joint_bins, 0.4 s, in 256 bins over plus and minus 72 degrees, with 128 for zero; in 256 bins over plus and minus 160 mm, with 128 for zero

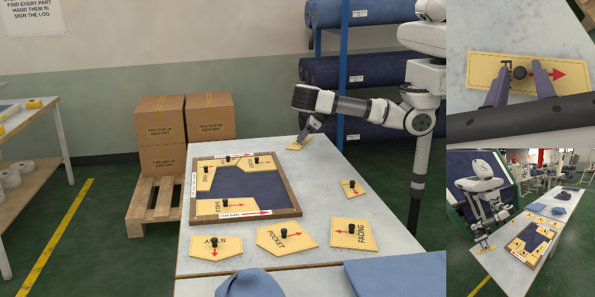R joints 6 103 100 124 120 91 -116, 534 -404 22, 60 -17 -78, -28 -96 0, 33. Torso joints 537. Base. Camera 899 1260 647, -1 -93 -36, -100 4 -7

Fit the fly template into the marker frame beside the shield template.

128 129 127 128 127 128 129 1 128 128 128 128
